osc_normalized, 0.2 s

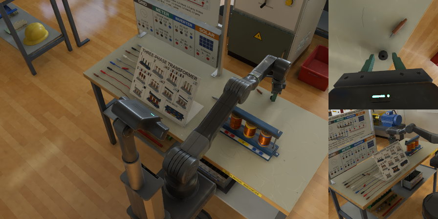R 839 -47 33, -1 0 -100, 87 49 -1, 52. Base. Camera -449 -440 1437, 45 45 -77, 66 -75 -5

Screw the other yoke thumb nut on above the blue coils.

[-0.005, 0.000, -0.073, 0.000, 0.000, 0.000, 0.06, 0.000, 0.000, 0.000]
